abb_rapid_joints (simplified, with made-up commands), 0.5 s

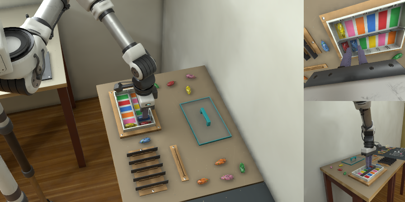R joints -56 106 116 129 94 60 -63, 597 -7 40, 0 0 -100, 13 99 0, 20. Torso joints 643. Base. Camera 303 -786 1071, 25 60 -76, 93 -38 0
MoveAbsJ [-56.3,105.7,116.2,129.4,93.8,60.0,-63.2], v10, fine, tool0;
g_MoveTo 19.6;
Set_torso [642.9];
Set_base [0.0,0.0,0.0];

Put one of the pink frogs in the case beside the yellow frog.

MoveAbsJ [-44.0,105.4,111.1,122.2,87.5,64.2,-64.8], v200, fine, tool0;
g_MoveTo 29.6;
Set_base [-0.1,0.1,0.0];
